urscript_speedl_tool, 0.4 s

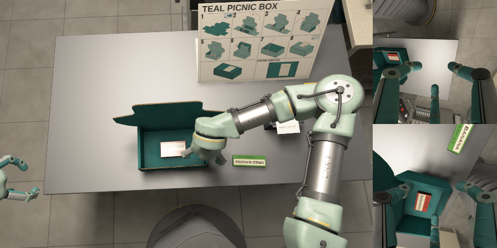R 54 898 152, -1 100 0, -18 0 -98, 95, tips 0 -55 147, 48 28 146, -48 28 146. L -413 728 38, 17 98 11, -82 21 -53, 60, tips 0 38 147, 33 -19 147, -33 -19 147. Base. Camera 1016, 0 97 25, 100 0 0

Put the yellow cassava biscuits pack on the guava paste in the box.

speedl(in_tool([0.234, -0.051, -0.023, 0.01, 0.00, 0.56]), a=5) # right
rq_move(72) # right
set_thumb([0.000, -0.008, 0.000]) # right
set_index([0.007, 0.003, 0.000]) # right
set_middle([-0.007, 0.002, 0.000]) # right
speedl(in_tool([0.000, -0.001, 0.000, 0.00, 0.00, 0.00]), a=5) # left
rq_move(146) # left
set_thumb([0.000, 0.000, 0.000]) # left
set_index([0.000, 0.000, 0.000]) # left
set_middle([0.000, 0.000, 0.000]) # left
set_base([0.000, 0.000, 0.000])
